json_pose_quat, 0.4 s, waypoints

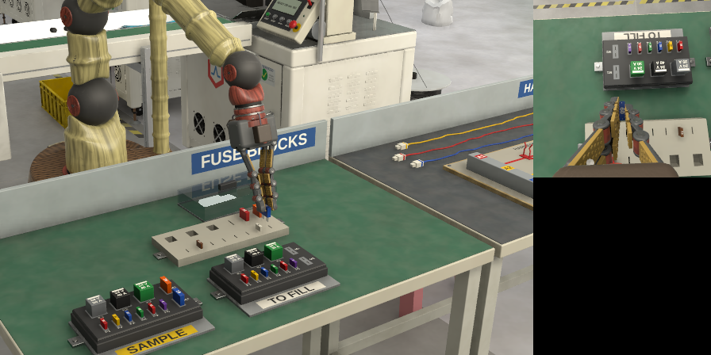R 616 255 113, 32 7 -94, 23 -97 0, 7. Base. Camera 2072 -308 848, -85 33 -40, 35 93 2
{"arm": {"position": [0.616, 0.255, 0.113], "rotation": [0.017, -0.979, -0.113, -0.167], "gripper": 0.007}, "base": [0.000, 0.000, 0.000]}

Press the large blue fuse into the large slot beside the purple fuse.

{"arm": {"position": [0.713, 0.287, 0.107], "rotation": [0.019, -0.979, -0.113, -0.170], "gripper": 0.000}, "base": [0.000, 0.001, 0.000]}
